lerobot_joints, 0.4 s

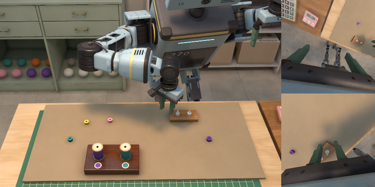R joints 137 48 -97 119 -78 90 -60, 442 -200 99, 0 -1 -100, -77 -64 1, 36. L joints 160 36 -84 93 126 -115 68, 422 181 360, 0 0 -100, 0 -100 0, 110. Torso joints 351. Base. Camera 1319 -475 996, -73 14 -67, 19 98 0
{"right_j1.pos": 136.9, "right_j2.pos": 47.6, "right_j3.pos": -97.0, "right_j4.pos": 118.7, "right_j5.pos": -78.3, "right_j6.pos": 89.7, "right_j7.pos": -59.7, "right_grip.pos": 32, "left_j1.pos": 159.6, "left_j2.pos": 35.8, "left_j3.pos": -83.6, "left_j4.pos": 93.3, "left_j5.pos": 125.9, "left_j6.pos": -114.8, "left_j7.pos": 67.6, "left_grip.pos": 100, "t1.pos": 350.7, "forward.pos": 0.0, "left.pos": 0.0, "turn_left.pos": 0.0}

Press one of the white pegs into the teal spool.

{"right_j1.pos": 135.7, "right_j2.pos": 39.7, "right_j3.pos": -98.0, "right_j4.pos": 122.3, "right_j5.pos": -79.3, "right_j6.pos": 85.6, "right_j7.pos": -48.7, "right_grip.pos": 32, "left_j1.pos": 159.6, "left_j2.pos": 35.7, "left_j3.pos": -83.7, "left_j4.pos": 93.3, "left_j5.pos": 125.9, "left_j6.pos": -114.8, "left_j7.pos": 67.6, "left_grip.pos": 100, "t1.pos": 350.8, "forward.pos": 0.0, "left.pos": -0.1, "turn_left.pos": 0.0}
